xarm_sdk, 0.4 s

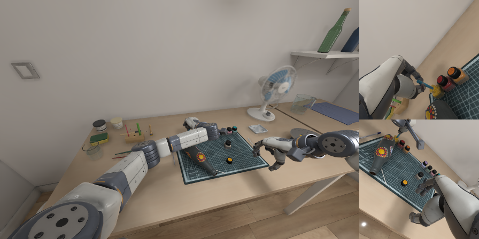R 542 -66 150, 1 1 -100, 64 77 2, 50, tips 15 14 124, 24 79 125, 6 79 125, -10 40 66, -21 39 60. L 594 296 104, 8 50 -86, -68 -61 -41, 0, tips 15 -37 124, 16 -55 125, 6 -44 66, -10 -40 58, -21 -40 53. Camera 114 48 543, 70 45 -56, 54 -84 0
right.set_servo_cartesian([542.4, -66.4, 150.2, 179.0, 0.0, 140.1])
right.set_gripper_position(441)
right.move_thumb(15.0, 14.4, 124.4)
right.move_index(24.1, 78.9, 125.0)
right.move_middle(6.4, 79.4, 125.1)
right.move_ring(-9.7, 40.1, 65.9)
right.move_little(-20.9, 39.2, 59.5)
left.set_servo_cartesian([594.2, 296.0, 104.3, -154.5, 16.7, -40.4])
left.set_gripper_position(0)
left.move_thumb(15.0, -37.5, 124.2)
left.move_index(16.5, -55.3, 125.4)
left.move_middle(6.4, -44.2, 66.4)
left.move_ring(-9.5, -39.8, 58.4)
left.move_little(-21.3, -40.3, 53.0)

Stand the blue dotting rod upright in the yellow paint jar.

right.set_servo_cartesian([542.4, -66.6, 150.2, 179.0, 0.0, 140.1])
right.move_thumb(15.1, 13.6, 124.3)
right.move_index(23.4, 79.5, 125.0)
right.move_middle(6.3, 80.2, 125.2)
right.move_ring(-9.7, 40.0, 65.5)
right.move_little(-21.4, 39.4, 58.9)
left.set_servo_cartesian([595.1, 296.5, 105.4, -154.5, 16.7, -40.4])
left.move_thumb(16.8, -49.2, 120.3)
left.move_index(18.0, -43.9, 121.0)
left.move_middle(6.4, -45.2, 62.4)
left.move_ring(-10.5, -41.4, 56.9)
left.move_little(-21.1, -40.9, 52.1)
